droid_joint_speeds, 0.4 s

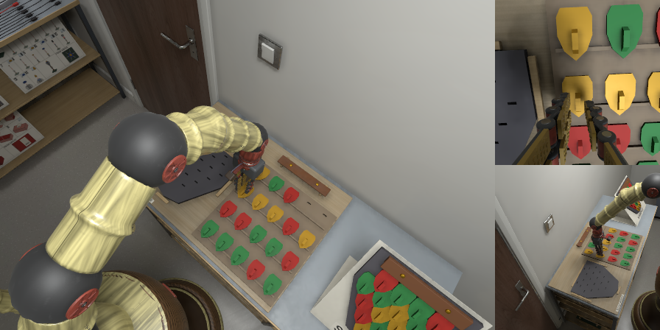R joints -4 31 26 86 0 43 4, 606 41 73, -12 -1 -99, 0 -100 1, 19. Torso joints 252. Base. Camera 284 -223 1042, 36 29 -89, 65 -76 2

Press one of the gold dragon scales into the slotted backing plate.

[0.00, 0.07, 0.03, -0.03, 0.00, -0.06, 0.00, 0.85, 0.000, 0.000, 0.000, 0.000]
